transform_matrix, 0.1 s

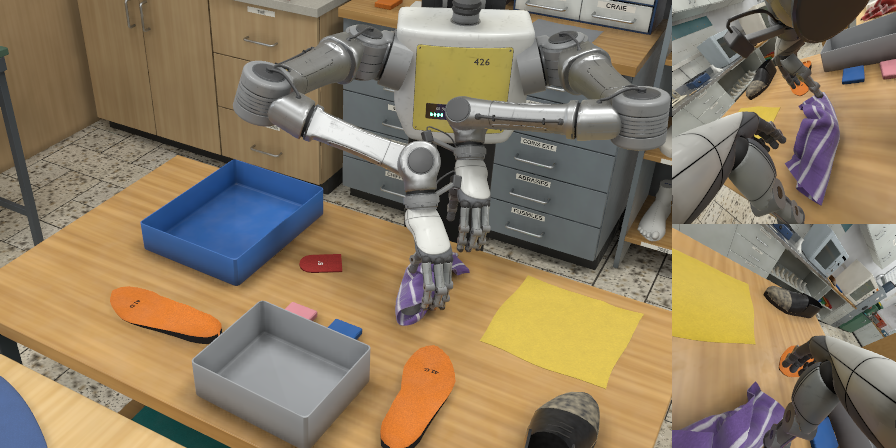R 660 -69 79, 0 -14 -99, 92 39 -5, 93, tips 10 -4 133, 24 106 135, 7 106 135, -12 106 131. L 468 -8 79, 2 -15 -99, -96 -29 3, 93, tips 10 4 133, 25 -105 135, 7 -105 135, -12 -106 132. Base. Camera 1933 -122 1051, -83 -8 -55, -9 100 0
right matrix: -0.391 0.920 0.002 0.660 0.911 0.388 -0.143 -0.069 -0.132 -0.054 -0.990 0.079; gripper: 0.093; thumb: 0.010 -0.004 0.133; index: 0.024 0.106 0.135; middle: 0.007 0.106 0.135; ring: -0.012 0.106 0.131
left matrix: 0.293 -0.956 0.018 0.468 -0.945 -0.293 -0.148 -0.008 0.147 0.026 -0.989 0.079; gripper: 0.093; thumb: 0.010 0.004 0.133; index: 0.025 -0.105 0.135; middle: 0.007 -0.105 0.135; ring: -0.012 -0.106 0.132
base: 0.000 0.000 0.000

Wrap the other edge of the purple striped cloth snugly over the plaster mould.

right matrix: -0.520 0.854 0.008 0.660 0.849 0.518 -0.108 -0.074 -0.096 -0.049 -0.994 0.081; gripper: 0.094; thumb: 0.009 -0.004 0.133; ring: -0.012 0.107 0.131
left matrix: 0.438 -0.898 0.028 0.469 -0.891 -0.438 -0.118 -0.012 0.118 0.027 -0.993 0.080; thumb: 0.010 0.003 0.134; index: 0.025 -0.106 0.136
